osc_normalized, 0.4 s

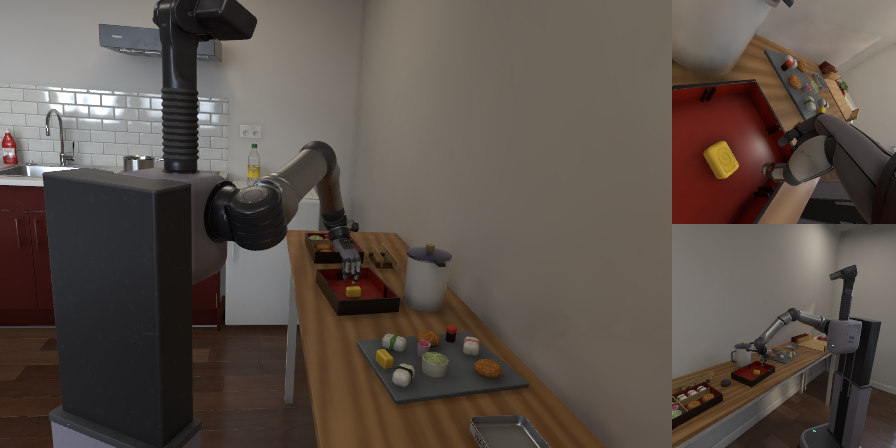R 524 -202 79, 0 0 -100, -61 -79 0, 18, tips 13 18 105, 13 60 105, 5 36 63, -8 34 56. Base. Camera -679 -597 557, 91 34 -25, 36 -93 7

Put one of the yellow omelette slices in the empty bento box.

[-0.008, 0.000, 0.004, 0.000, 0.000, 0.000, 0.56, 0.000, 0.000, 0.000, 0.000, 0.000, 0.000, 0.000, 0.000, 0.000, 0.000, 0.000, 0.000, 0.203, 0.264, -0.130]
